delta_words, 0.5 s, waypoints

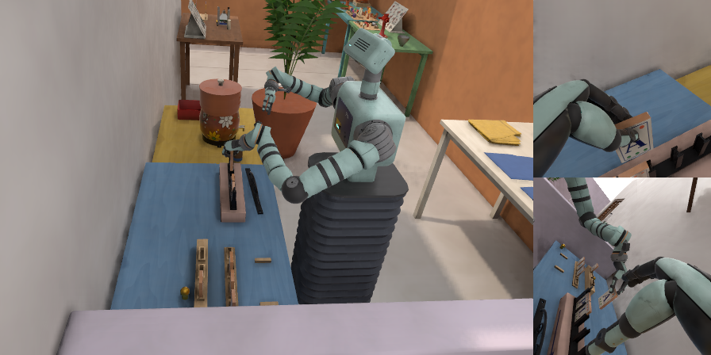R 75 792 1721, -12 85 -52, -19 -53 -83, 81, tips 13 -10 103, 18 89 104, 3 90 105. L -63 874 1468, -5 85 52, 99 -1 11, 6, tips 12 -29 105, 17 -47 106, 3 -48 106. Base. Camera 1113, 5 55 83, 100 -9 0

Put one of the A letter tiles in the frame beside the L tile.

R right 0t500500500i500500500m500500500 L right 6 down 46 away 42 tipaway 0 close 6t501485494i499510496m500506498 B500500500
